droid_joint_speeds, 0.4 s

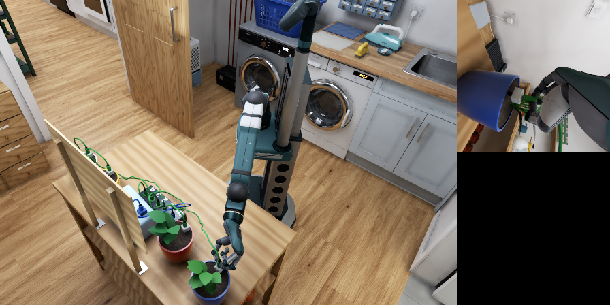R joints -82 49 70 -11 -64, 195 808 148, 63 59 -50, -62 77 13, 1, tips 15 34 106, 19 57 108, 6 45 63. Torso joints 517. Base. Camera 170 1245 1038, 1 -73 -69, -100 -6 4

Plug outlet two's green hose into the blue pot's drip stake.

[0.00, 0.02, 0.01, -0.03, 0.00, 1.00, 0.000, 0.000, 0.000, 0.000, 0.000, 0.000, 0.000, 0.000, 0.000, 0.000, 0.000, 0.000, 0.000]
